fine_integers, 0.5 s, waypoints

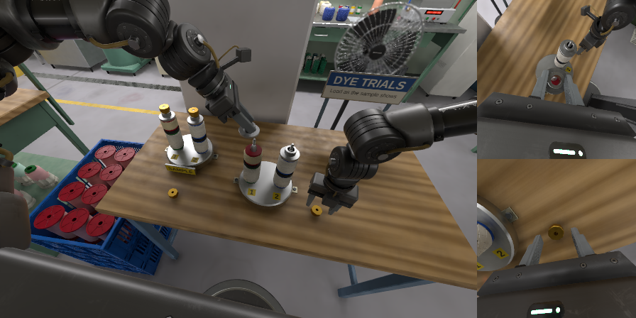R 427 -185 44, 0 0 -100, -25 -97 0, 56. L 498 56 272, 15 -59 -79, -97 -25 0, 31. Base. Head 11 49. Camera 127 14 558, 65 12 -75, 19 -98 0
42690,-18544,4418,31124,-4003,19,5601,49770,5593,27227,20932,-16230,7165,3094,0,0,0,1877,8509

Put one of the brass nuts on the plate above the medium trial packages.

42678,-18506,4432,31123,-4002,18,5601,49870,3989,26220,20914,-16215,7201,30,0,0,6,1872,8509
